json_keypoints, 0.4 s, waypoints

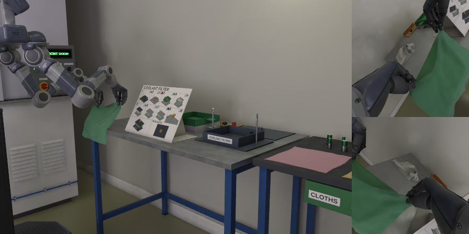R 580 -169 1013, 5 4 -100, 97 24 6, 0, tips 15 45 125, 22 55 127, 6 52 127, -12 47 122, -28 49 109. L 562 57 992, 2 -9 -100, -87 49 -6, 0, tips 15 -41 125, 22 -52 126, 3 -49 126, -12 -47 122, -27 -49 109. Base. Camera -542 -1869 1270, 68 72 -17, 72 -69 -1
{"right": {"points": [573.6, -174.0, 1133.2, 569.9, -171.7, 1012.9, 589.3, -166.9, 1014.0], "thumb": [14.5, 45.0, 124.9], "index": [22.3, 55.0, 126.9], "middle": [6.2, 52.4, 126.6], "ring": [-12.5, 47.0, 122.0], "little": [-28.1, 48.9, 109.5]}, "left": {"points": [559.6, 67.1, 1111.7, 553.7, 61.7, 991.6, 571.2, 52.0, 992.8], "thumb": [15.3, -40.5, 125.3], "index": [22.1, -51.9, 126.2], "middle": [2.6, -48.8, 125.9], "ring": [-12.4, -47.1, 121.9], "little": [-27.3, -48.8, 109.3]}, "base": [0.0, 0.0, 0.000]}

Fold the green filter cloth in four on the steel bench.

{"right": {"points": [617.5, -172.7, 1115.3, 611.9, -172.0, 995.0, 631.3, -167.1, 995.8], "thumb": [22.1, 91.9, 95.8], "index": [18.8, 25.6, 112.4], "middle": [4.8, 36.9, 118.1], "ring": [-12.5, 46.9, 122.0], "little": [-28.0, 48.9, 109.5]}, "left": {"points": [597.3, 63.0, 1096.7, 590.2, 61.6, 976.5, 607.6, 51.8, 977.2], "thumb": [22.1, -87.4, 96.0], "index": [17.6, -23.8, 112.1], "middle": [5.7, -35.0, 117.3], "ring": [-12.4, -47.8, 121.9], "little": [-27.6, -49.0, 109.2]}, "base": [0.1, 0.0, 0.000]}
